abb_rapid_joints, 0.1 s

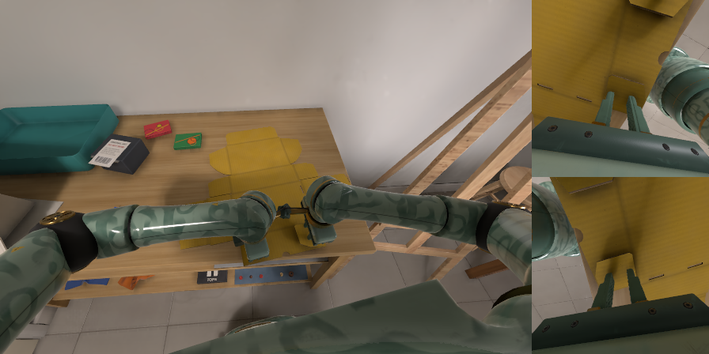R joints 36 46 -66 125 75 -111 16, 336 -190 26, 12 -2 -99, 99 -3 12, 24. L joints 63 8 -95 102 84 -108 44, 335 -30 27, 11 1 -99, -99 -5 -12, 24. Torso joints 357. Base. Head -13 53. Camera 132 -17 586, 59 -14 -80, -23 -97 0
T_ROB_R: MoveAbsJ [36.2,46.0,-65.5,124.9,75.3,-111.3,16.4], vmax, fine, tool0;
T_ROB_R: g_MoveTo 23.9;
T_ROB_L: MoveAbsJ [62.5,7.9,-95.3,101.6,83.6,-108.2,44.0], vmax, fine, tool0;
T_ROB_L: g_MoveTo 23.9;
Set_torso [357.3];
Set_base [0.0,0.0,0.0];
Set_head [-13.2,52.7];

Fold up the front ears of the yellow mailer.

T_ROB_R: MoveAbsJ [35.5,45.5,-65.7,123.6,73.7,-109.8,15.1], vmax, fine, tool0;
T_ROB_R: g_MoveTo 24.0;
T_ROB_L: MoveAbsJ [61.7,7.7,-95.5,100.3,82.0,-106.9,42.7], vmax, fine, tool0;
T_ROB_L: g_MoveTo 24.0;
Set_base [0.0,-0.1,0.0];
